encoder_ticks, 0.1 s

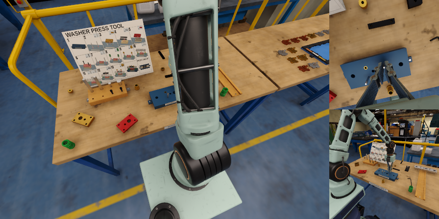R joints -4 27 -26 114 17 42 -32, 449 -133 65, 0 0 -100, 1 -100 0, 6. Torso joints 382. Base. Camera -15 111 624, 50 -18 -85, -34 -94 0
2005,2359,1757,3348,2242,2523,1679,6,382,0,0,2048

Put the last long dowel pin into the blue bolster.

2005,2360,1758,3348,2243,2521,1679,20,382,0,0,2048
